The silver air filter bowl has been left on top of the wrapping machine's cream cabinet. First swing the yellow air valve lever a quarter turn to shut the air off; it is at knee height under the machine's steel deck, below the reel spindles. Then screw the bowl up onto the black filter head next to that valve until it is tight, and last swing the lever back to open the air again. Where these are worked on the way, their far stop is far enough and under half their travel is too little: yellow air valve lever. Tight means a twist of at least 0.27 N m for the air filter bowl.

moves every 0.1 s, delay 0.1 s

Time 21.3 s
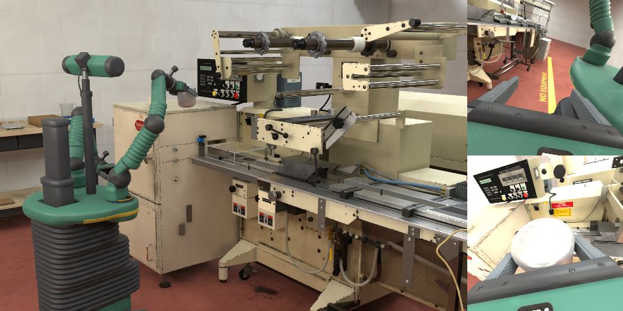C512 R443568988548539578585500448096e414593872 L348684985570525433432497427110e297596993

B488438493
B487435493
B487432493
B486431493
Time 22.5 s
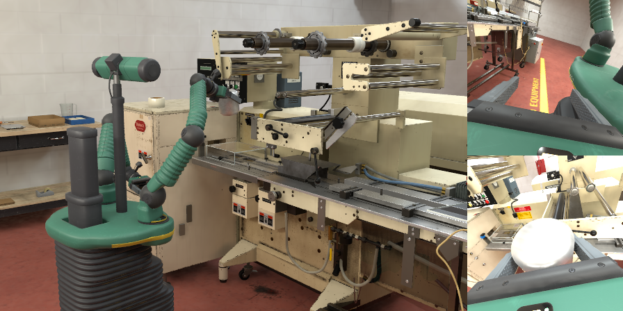C512 R501568904553539575581500442096e464593791 L406684908565525429427497432110e355597920

B489442493
B489445494
B490449495
B491454495
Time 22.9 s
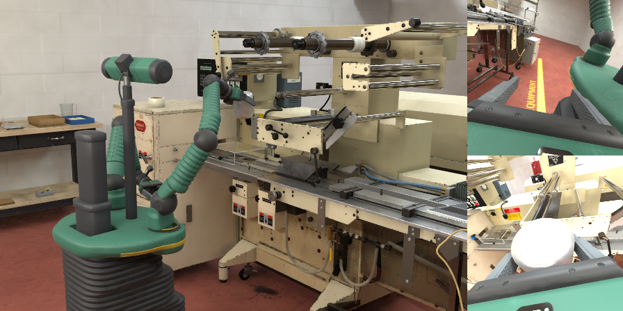C512 R517568879555539574580500440096e476593768 L421684885564525427426497433110e370597899

B492460495
B493465496
B494471497
B495477498
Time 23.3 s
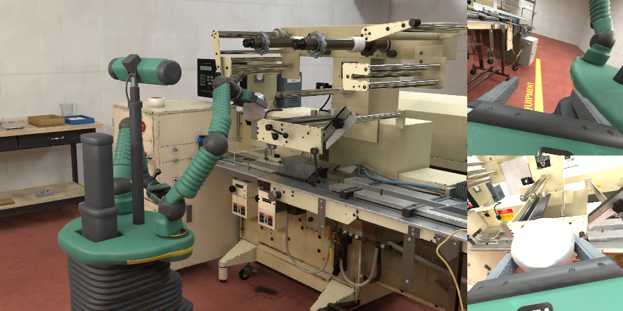C512 R527568862556539573580501439096e484592754 L432684869563525427425497434110e379597886

B497483498
B498489499
hold
hold
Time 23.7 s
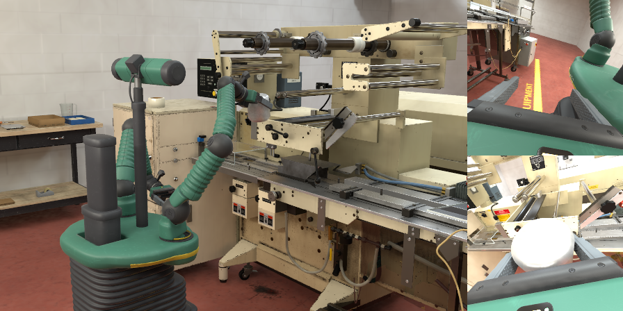C512 R531568856556539573579501439096e487592749 L435684863563525426424497435110e382597881

hold
hold
Le490501502
Le481502503
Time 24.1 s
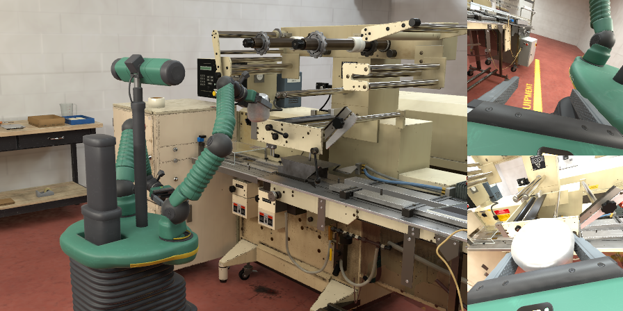C512 R530568857556539573579500439096e487593749 L435684864563525426424497435110e381597882

Le479503504
R504500497499501499500 L499503499500500502500e482504504
R528509488495506494500 L500518496502501508500e491506506
R552519478490510490500 L501533492503503514500
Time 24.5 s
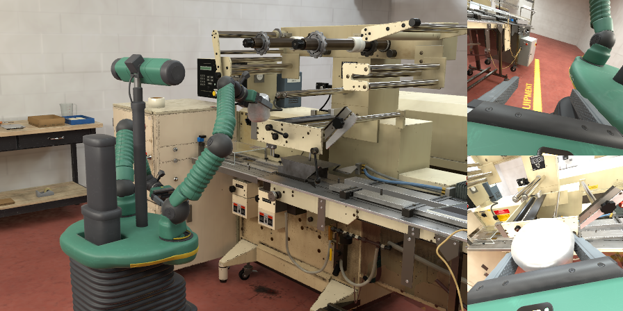C512 R532569856558539572578498438096e487593748 L435686864562527426424495435110e374598884

R562524471487512488500 L503540491504503517500
R562525468486512487500 L503541493506502517500
R559525465485512487500 L502541494508501516500
R557524463484512487500 L502541496509500516500
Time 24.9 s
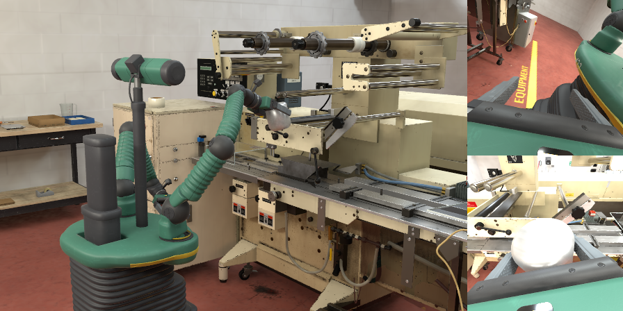C512 R558580845575539553564472429096e489595745 L436703861551544426424481437110e381602887

R555525461482512487500 L504541500510499516500
R553527460480512487500 L507541503512498514500
R551527458478512487500 L512539506514497512500
R548528456476511487500 L516536508515495511500
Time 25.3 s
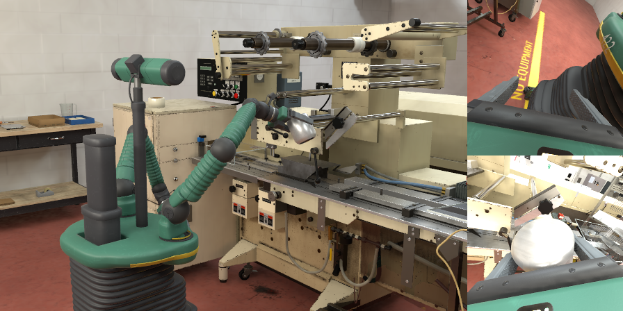C512 R582591829589535528544442431096e490596744 L439721861540564434430475433110e390605889

R545529455473510487500 L521532512515493508500
R542530455471510487500 L526527514516492505500
R537530459470510487500 L531521516516490502500
R532530463469509488500 L535514517515488499500
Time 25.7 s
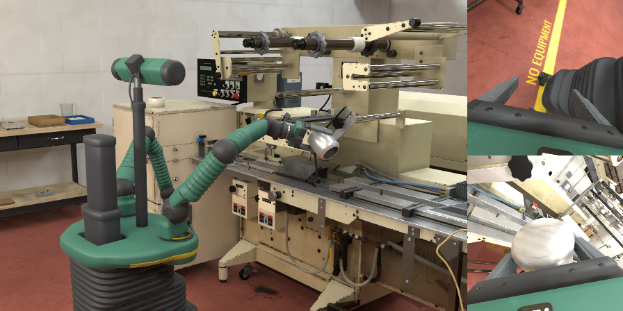C512 R601605811597522503521413455096e492598745 L449735866538580453440483422110e398607889

R526530468468507488500 L537507517513487496500
R520530474467505489500 L538501516512487494500
R514531481467504489500 L538495515510487492500e454543538
R509531487468503489500 L538488516509487491500e448558540
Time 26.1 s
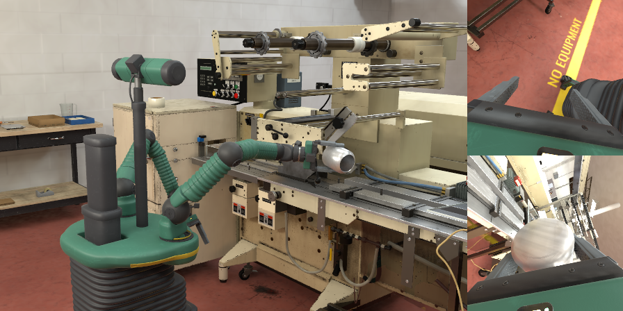C512 R613619798599502487502400500096e498602747 L465739873548584476454500411110e389617899

R503533495468501489500 L540481518508486488500e456563532
R497536501467500489500 L539477517506486487500e470559522
R490539508467498489500 L538474515505486486500
R484541515468496489500 L535471514504486485500
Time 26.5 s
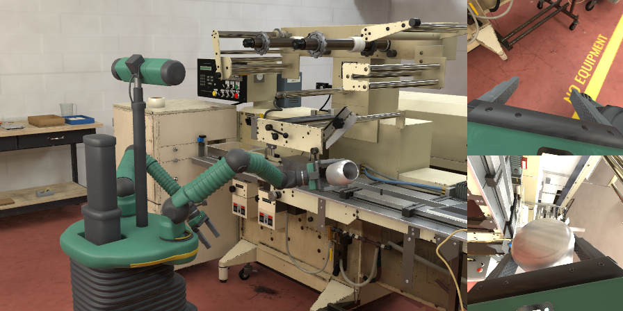C512 R614634797597480491486412546096e505610751 L481732879563578495473515405110e377639908

R475544522470494488500e520526511 L533469513503486484500
R467546527471493487500e520529513 L531467512502487484500
R460545529474492487500 L528464512501487484500
R455543530477491488500 L525462512500487483500
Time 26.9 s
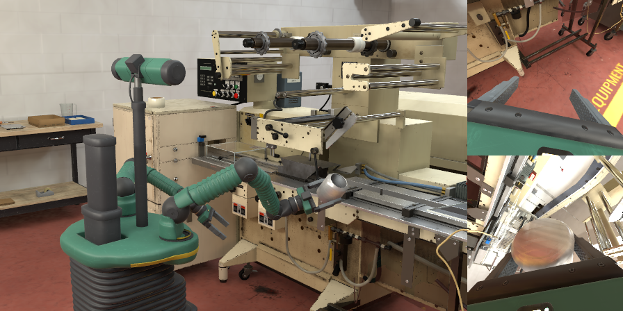C512 R602654807592463512467445577096e513621756 L495720884576564510496521402110e376655910

R450539529481490488500 L523460511499488483500
R446535528484489488500 L520459510499489483500
R443532526486489489500 L517459510498489483500
R440529524488489489500e509530513 L515458510498489482500
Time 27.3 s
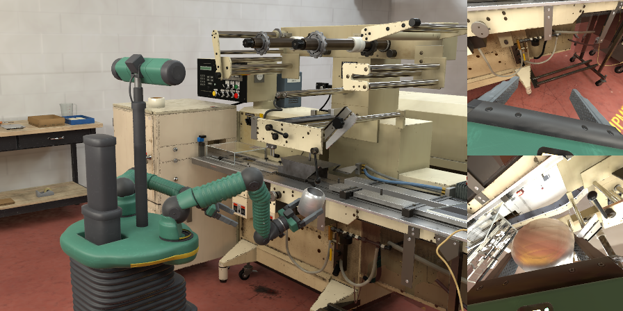C512 R581671819581455537448474581096e517631765 L504705889586546524517518403110e377666910

R437526521491489489500e512540489 L512458510497489482500
R435522518494489489500e512547472 L509458509497489482500
R433516514496489488500e508548471 L506458508497490483500
R438511511497489489500e504540478 L504461508497491484500
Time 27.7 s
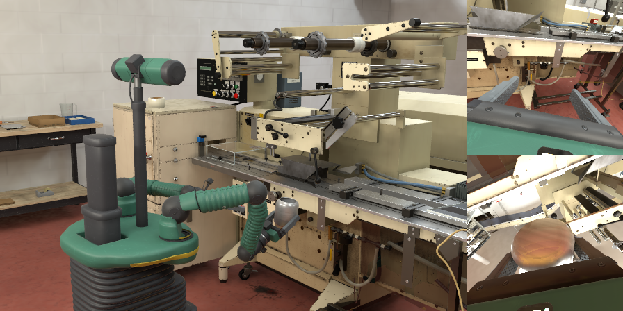C512 R554683827567450555434493574096e521648758 L509688893590526536535507407110e381676908

R462504506499493493500e502522487 L501475506498495489500
R487499502500497497500e500509495 L499489503
hold
R500498500
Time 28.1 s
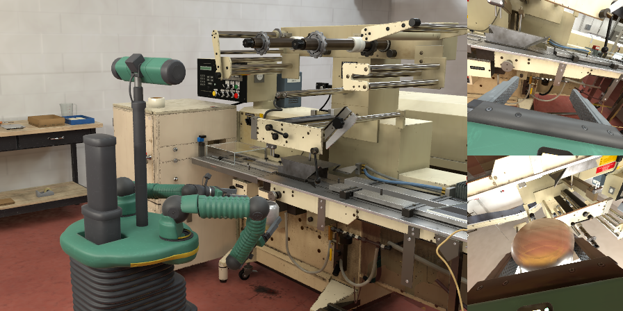C512 R541685829558446561427499569096e522655755 L510680895590516541541500409110e382679907

hold
R499499499 L499500499
R499503500 L499504500
R500507500e500509500 L499507500e502511499
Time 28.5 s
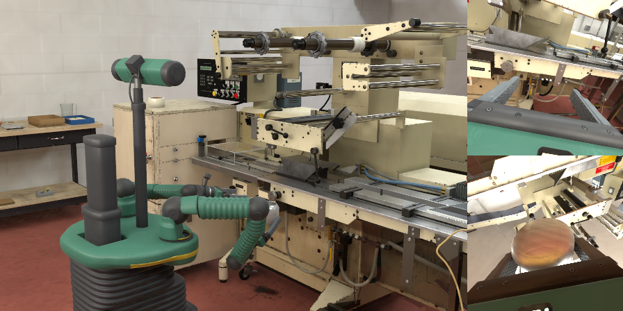C512 R541686829558446561427500569096e522655755 L510681895590516541541500409110e382680907

R500510500e500512499 L499510500e502514499
R499513500e500514499 L499513499e502516500
R499515500e500517500 L499516500500500500500e502517499
R499519500e500521500 L499520500e501522499
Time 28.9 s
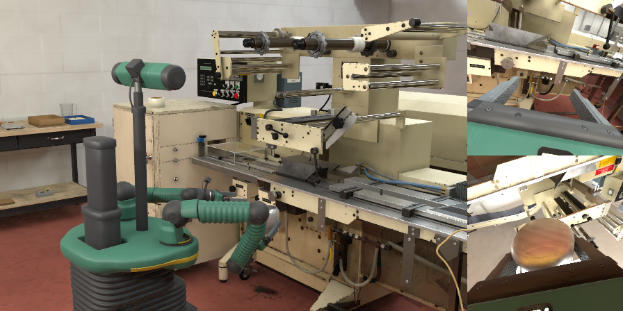C512 R541691829558446561427500569096e522662755 L510686895590516541541500409110e382687907

R499521500e500523501 L499522500e501523499
R499525500e500526501 L499525499e500525499
R499523500e500525501 L499524499e501524499
R499523500e500524501 L499523500e501524499
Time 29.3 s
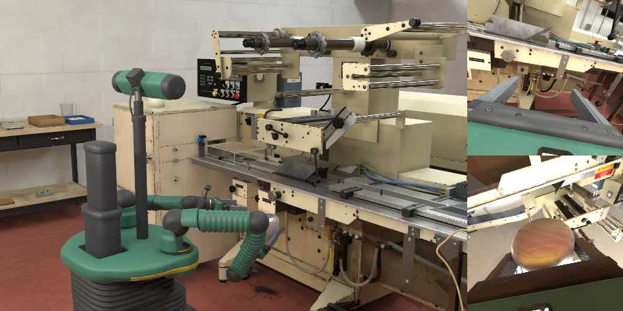C512 R541702829558445561427499569096e522672755 L510697895590516541541500409110e382697907

R499521499e500522500 L499521500e501523500
R499521500e500522500 L499521500e501523500
R499522500e500523500 L499522499e501524500
R499522500e500523500 L499522500e501524500
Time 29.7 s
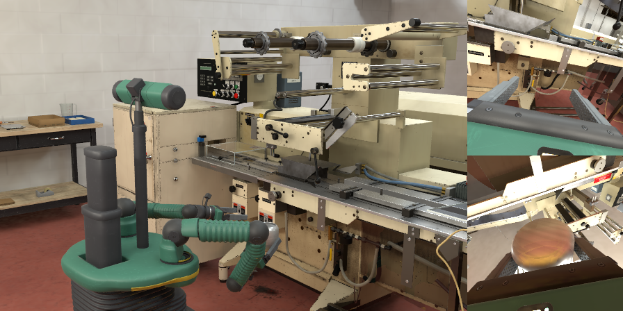C512 R541712829558446561427499569096e522682755 L510707895590516541541500409110e382707907

R499521500e500522499 L499521500e501523500
R499520500e500522499 L499521500e501523500
R499521499e500523500 L499522499e501523500
R500521499e500523500 L499522500e501523500
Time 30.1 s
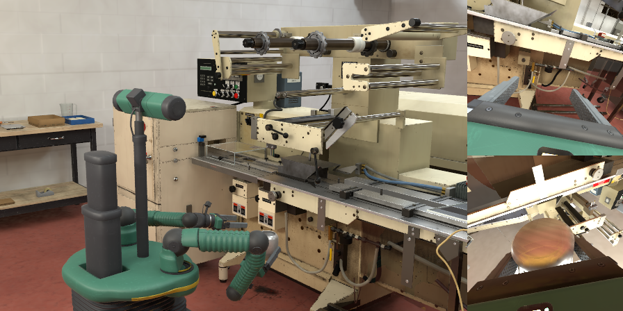C512 R541722829558446561427499569096e522692755 L510717895590516541541500409110e382717907

R500522500e500523500 L499522500e501524500
R499522500e500524500 L499522500e501524499
R499521500e500522500 L499521500e501523500
R499520500e500522500 L499521500e501523500
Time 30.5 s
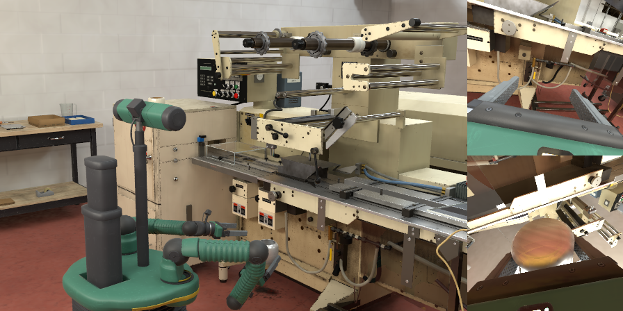C512 R541732829558446561427499569096e522702755 L510727895590516541541500409110e382727907

R499521500e500523500 L499522499e501523500
R499520500e500522500 L499521499e501523500
R499521500e500522500 L499520500e501523500
R499521500e500523500 L499521500e501523500
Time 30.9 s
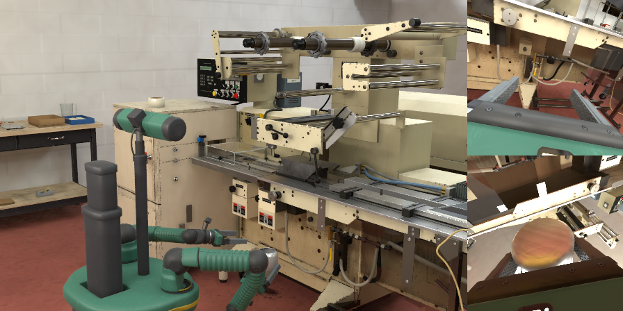C512 R541741829558446561427499569096e522712755 L510737895590516541541500409110e382737907

R500522500e500523500 L499522500e501523500
R500521500e500523500 L499522500e501523500
R499521500e500523500 L499521500e501523500
R499522500e500524500 L500522500e501524499
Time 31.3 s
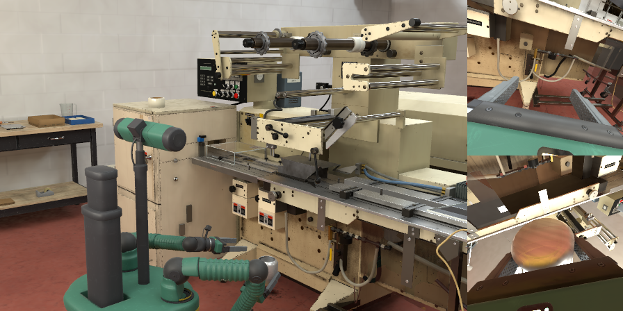C512 R541752829558446561427499569096e522722755 L510747895590516541541500409110e382747907

R499520499e500521500 L500520499e501522499
R499517499e500518500 L499518499e501520500
R499518500e500520500 L499519500e501521500
R500521500e500523500 L499521500e501523500
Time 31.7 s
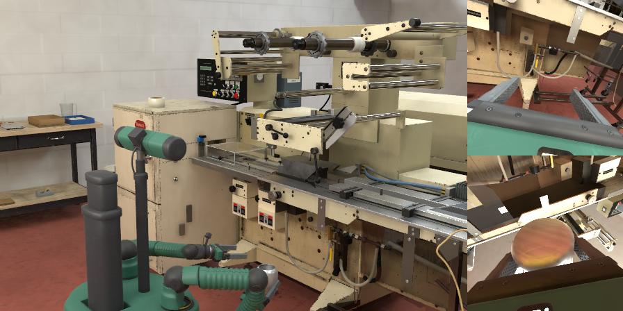C512 R541760829558446561427499569096e522731755 L510756895590516541541500409110e382756907

R500522500e500524500 L499522500e501523500
R499521500e500523500 L499522500e501523500
R499522500e500523500 L499522500e501524500
R500521500e500523500 L500521500e501524500
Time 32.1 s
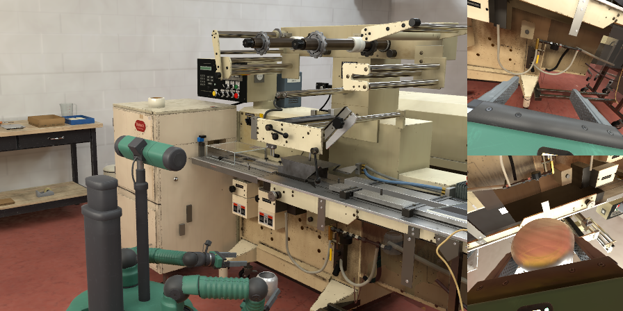C512 R541771829558446561427499569096e522741755 L510766895590516541541500409110e382766907

R500520500e500522500 L500520500e501523500
R499518500e500520499 L499519500e501521500
R499515500e500518499 L499516499e501519501
R499512500e500514499 L499512499e502516501
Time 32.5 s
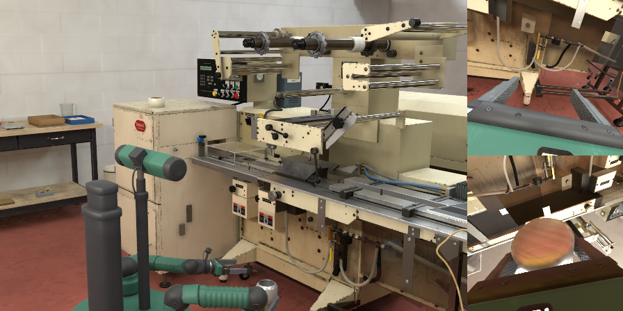C512 R541780829558446561427499569096e522750755 L510775895590516541541500409110e382775907

R500509500e500511500 L499509500
R500505500e500508500 L499506500
R499502500 L500503500
L500501500
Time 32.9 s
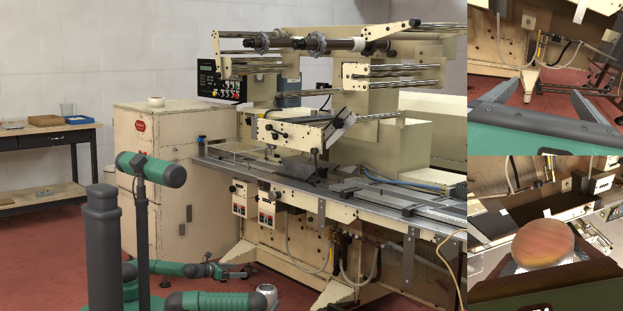C512 R541783829558446561427499569096e522753754 L510779895590516541541500409110e382778907

hold
hold
hold
B502499500
B508498500
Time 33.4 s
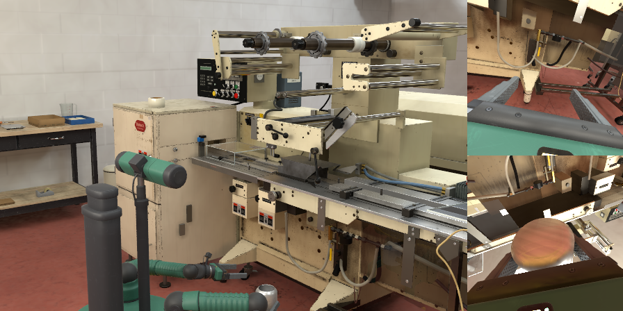C512 R541784829558446561427499569096e522753755 L510779895590516541541500409110e383778907

B517498500
B526498500
R500499500 B534497500
B542495500
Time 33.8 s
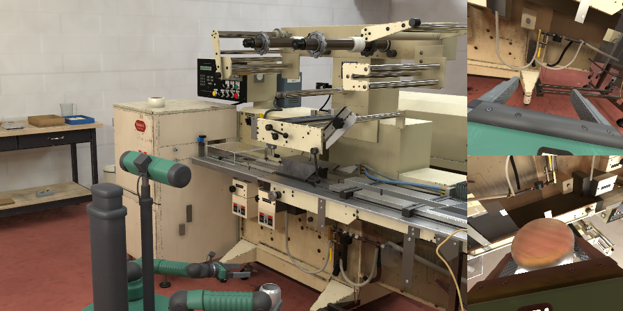C512 R548784834558446561427500569096e531753761 L517779900590516541541500409110e391778914

B548494500
B554494500
B559494500
B563494500
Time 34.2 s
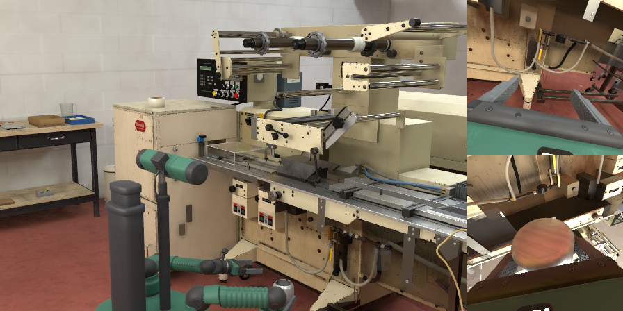C512 R566784847558446561427499569096e550753774 L535779913590516541541500409110e410778927

B566493499
B569493499
B569493500
B568493500
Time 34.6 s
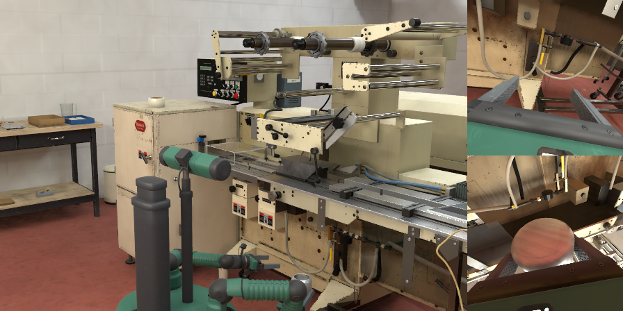C512 R590784864558446561428499569096e574753792 L559779930590516541541500409110e435778945

B567493500
B565493500
B561493500
B556494500
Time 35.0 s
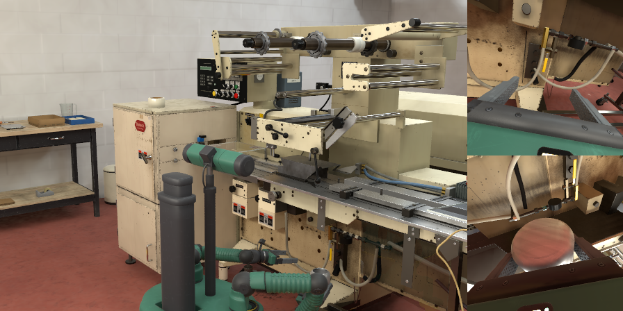C512 R614784881558446561427499569096e598753808 L583779947590516541541500409110e458778961

B551495500
B544495500
B537496500
B529497500
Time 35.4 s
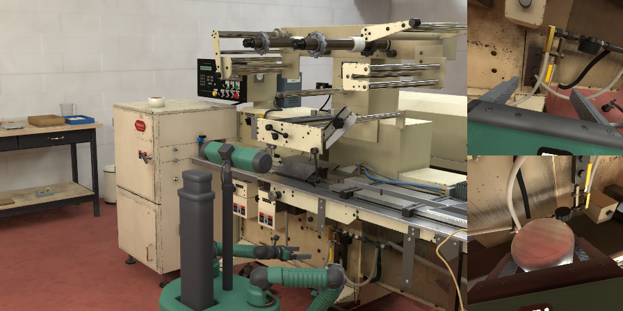C512 R631784893558446561427499569096e614753820 L601779960590516541541500409110e475778973

B521498500
B512499500
hold
hold
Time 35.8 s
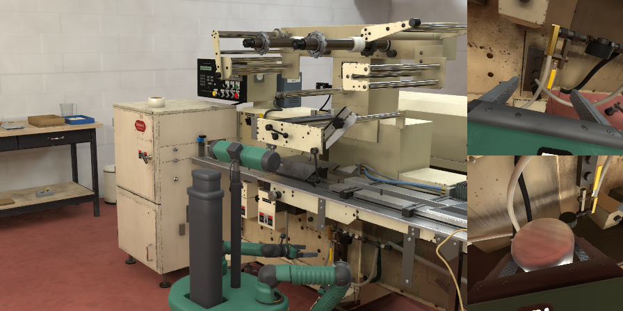C512 R638784898558446561427499569096e619753824 L607779964590516541541500409110e480778976

hold
R500498500
hold
hold
L516497500497495504460
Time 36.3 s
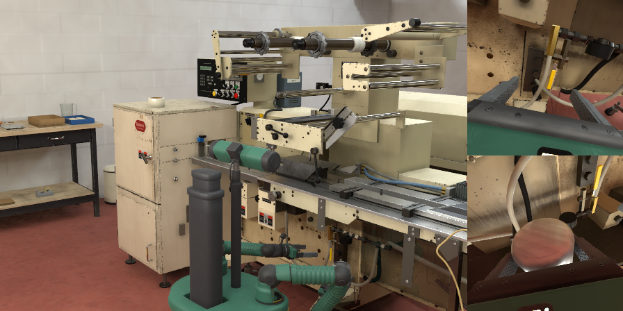C512 R638784898558446561427499569096e619753823 L607779964590516541541500409110e479778976

L532496500495490509460
L539495498494487511460
L537495498494487511460
L532498501495490508460
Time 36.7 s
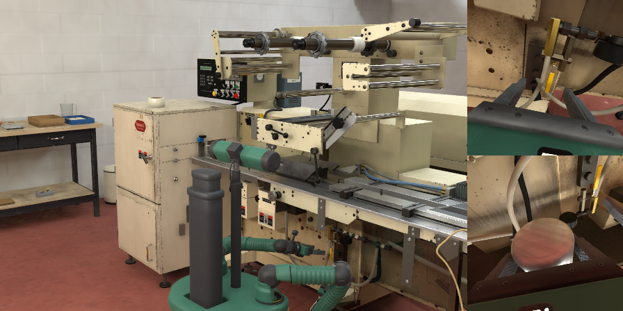C512 R638784898558446561428499569096e619753823 L622778964579532552555500417066e505770973

L527501506497494505460
L521503509498497503471
L516504509
L512504509
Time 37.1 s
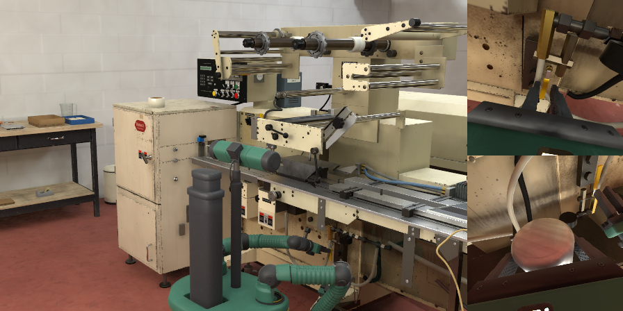C512 R638784898558446561428499569096e619753823 L631780968574538556560500420023e515767968

L510504509
L506502505
hold
L500498500
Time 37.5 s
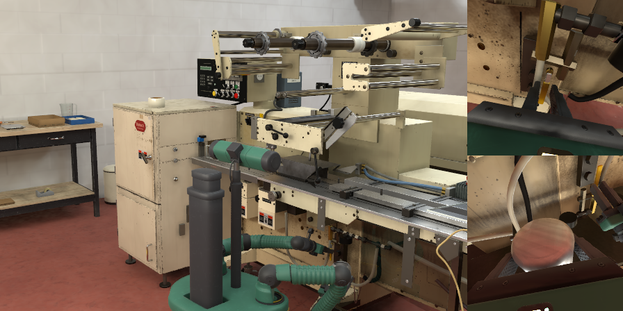C512 R638784898558446561428499569096e619753823 L635781970574538556560500420023e516768968

hold
L499498500500500500477
hold
hold
hold
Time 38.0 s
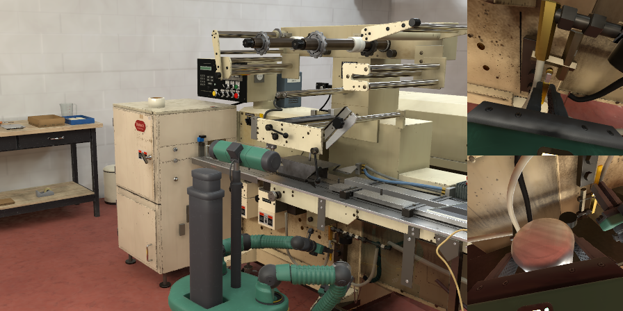C512 R638784898558446561428499569096e619753823 L635781970574538556560500420014e516768968

L499498500501500500500
L498498502506500504500
L497498504512500509500
L496497506517499513500
L495496507521500515500
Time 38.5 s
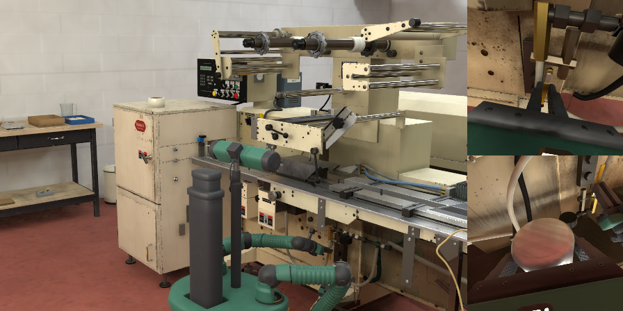C512 R638784898558446561428499569096e619753823 L634781971570537561560518422014e518763967

L494495507524500517500
L494494507525500518500e512483492
L494493507525500518500
L495492507525500518500
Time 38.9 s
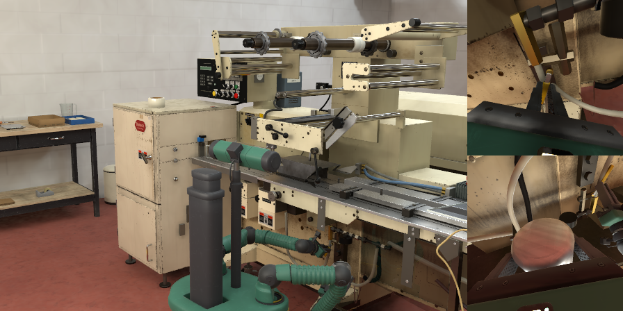C512 R638784898558446561428499569096e619753823 L631780974561531573550557434014e523755964

L495491506526500518500
L496490506526500518500
L496490505525500519500
L497489504525500519500
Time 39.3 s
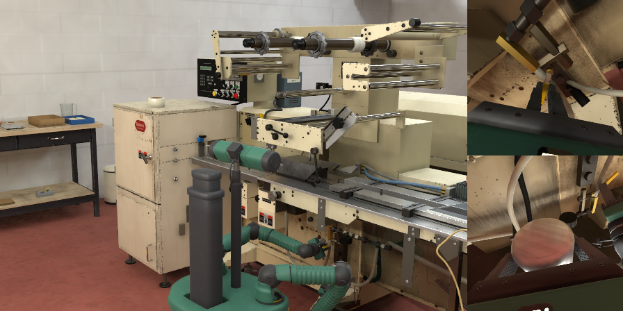C512 R638784898558446561428499569096e619753823 L630777976554518582530587461014e527748959

L497489503524500518500
L498489502523500517500
L499489502522500516500
L499490501519500514500
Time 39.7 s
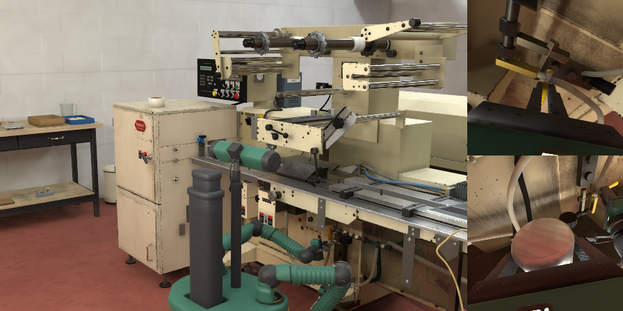C512 R638784898558446561428499569096e619753823 L629773977551503586505600493014e531742955

L499493501512500509500
hold
hold
L499497501499500498510
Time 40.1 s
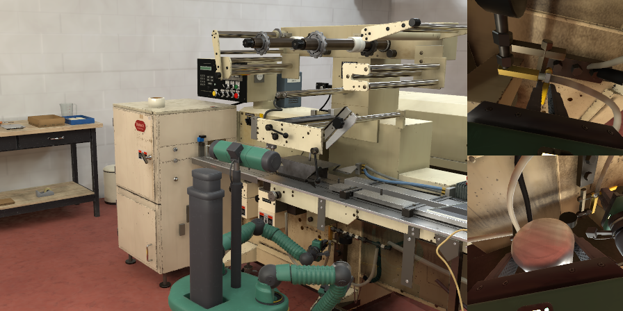C512 R638784898558446561428499569096e619753823 L629772977551499586497600502014e532741954

L498498499498500497500
L492499489498500498500e500503501
L486500478498501499500e500503501
L482501476494503496500
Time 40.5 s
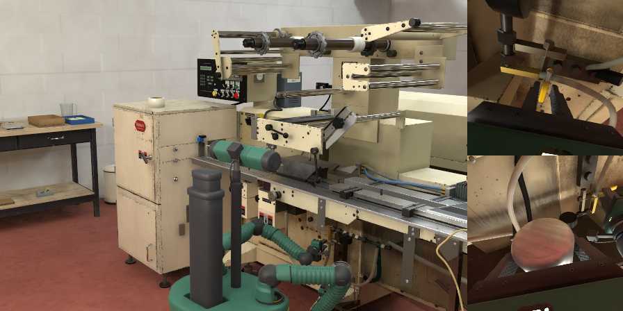C512 R638784898558446561427499569096e619753823 L626772973552501586500600499024e531741955

L481503480488506493500
L483504490483510490500
L487504499479512488500
L489505503477513488500
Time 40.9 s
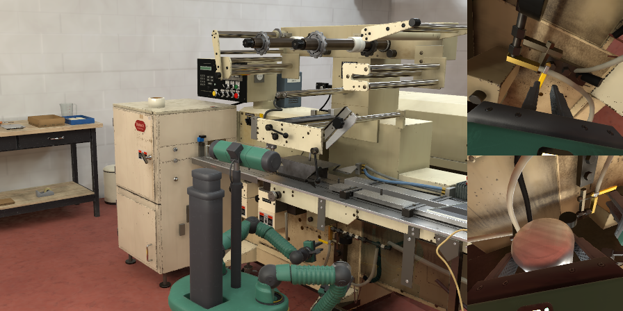C512 R638784898558445561427499569096e619753823 L620774968563511577511597476024e520741964

L490504503477513488500
L490504503477513487500
L489503502477513487500
L489503502477513487500e446525522
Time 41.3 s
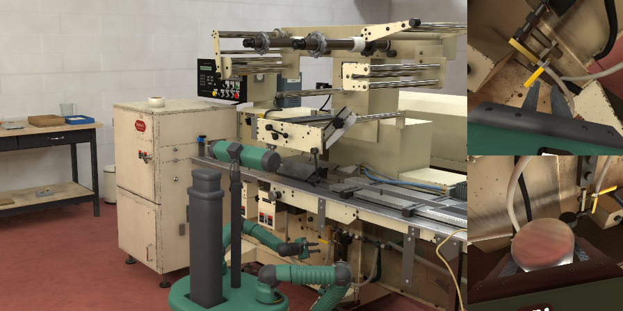C512 R638784898558446561427499569096e619753823 L616777969578521558520581444024e501745975

R500498503500502500500 L489502501476514487500
R505497520500508500500e500518501 L489501502476514487500
R510496539500516500500e499539506 L488501501477514487500
R513495547500519500500e496551514 L488500501477513486500
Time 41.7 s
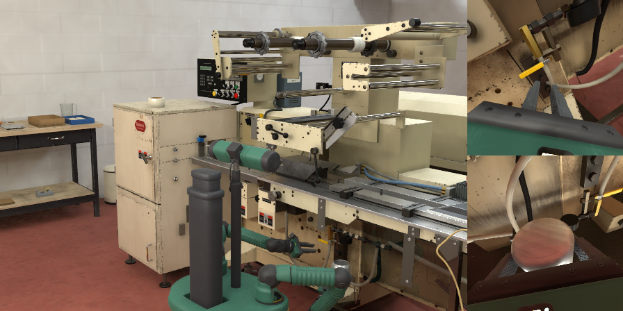C512 R640783906565445553436499577096e619761825 L611778970591521535519554418024e479757980

R513494548499520500500e492553522 L488499501477513486500
R513495547499520500500e487553530 L488500502477514486500
R513494545499519500500e482550538 L487499502477514486500
R513495540499519501500e477543544 L487498502477514487500
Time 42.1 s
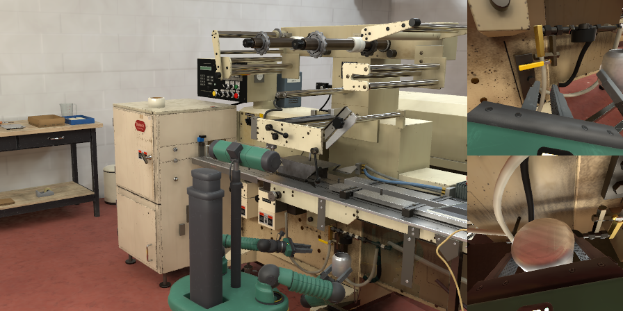C512 R646781926577444531462499592096e613783838 L606779970599511512509521403024e462773977

R513495535499520501500e475529551 L488498502479513488500
R512495530499520501500 L491497501486508492500
R511495527499519501500
R511494524500519501500
